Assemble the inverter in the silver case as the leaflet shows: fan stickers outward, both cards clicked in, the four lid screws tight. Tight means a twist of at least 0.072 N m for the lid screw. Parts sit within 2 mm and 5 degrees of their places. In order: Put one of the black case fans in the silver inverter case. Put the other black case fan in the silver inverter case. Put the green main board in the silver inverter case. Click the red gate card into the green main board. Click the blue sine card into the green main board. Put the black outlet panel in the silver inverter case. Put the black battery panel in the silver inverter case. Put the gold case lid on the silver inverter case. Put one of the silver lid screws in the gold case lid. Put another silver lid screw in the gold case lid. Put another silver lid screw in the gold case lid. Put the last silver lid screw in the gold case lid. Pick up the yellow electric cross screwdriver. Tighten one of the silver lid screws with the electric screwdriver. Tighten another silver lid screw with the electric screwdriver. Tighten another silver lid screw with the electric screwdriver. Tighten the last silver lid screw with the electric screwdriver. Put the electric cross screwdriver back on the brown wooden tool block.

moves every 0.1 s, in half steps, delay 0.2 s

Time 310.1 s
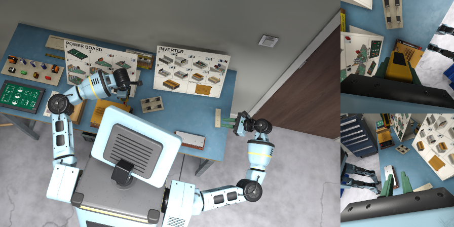C570 R589872374423557527533500594021e611855286 L460880412498600500489500401042e392835379

hold
hold
hold
L500512500
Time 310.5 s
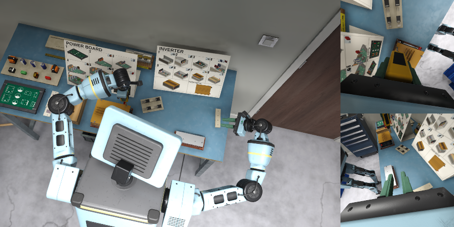C570 R589872374423557527533500594021e611855286 L460880412498600500489500401041e392835379

hold
hold
hold
hold
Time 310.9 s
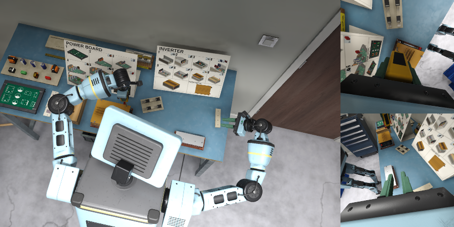C570 R589872374423557527533500594021e611855286 L460880412498600500490500401042e392835379

hold
L500514500
hold
hold
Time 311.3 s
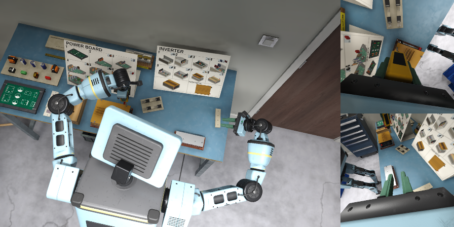C570 R589872374423557527533500594021e611855286 L459880412498600500491500400042e392835379

hold
L500506502
L500500500
L500500500500500500500
L500498500500496500500
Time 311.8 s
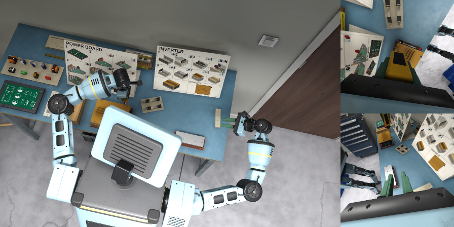C570 R589872374423557527533500594021e611855286 L459880412498600500491500400042e392835379

L500496500500492500500e502488500
L500492500500490500500e502490500
L500486500e502492500
L500484500500498500500
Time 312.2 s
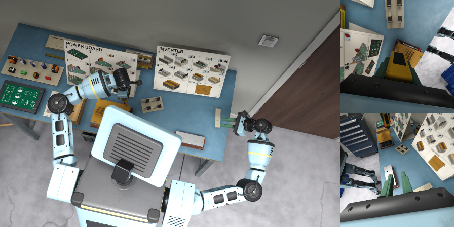C570 R589872374423557527533500594021e611855286 L459879412498600500496500400042e392834379

L500488500
hold
hold
hold
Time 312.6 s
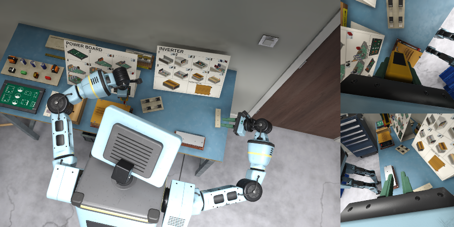C570 R589872374423557527533500594021e611855286 L459877412498600500497500400042e392833378

hold
hold
L500500500
hold
L500500500
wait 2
L493476473
L488454443
L483450422
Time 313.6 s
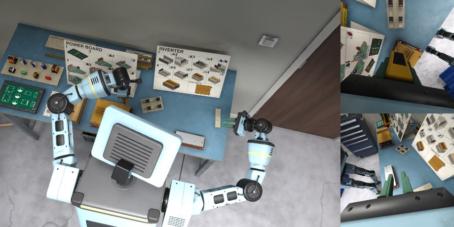C570 R589872374423557527534500594021e611855286 L459877412498600500497500400042e391832378

L478464408
L478494404
L478520408
L483534424e468508491
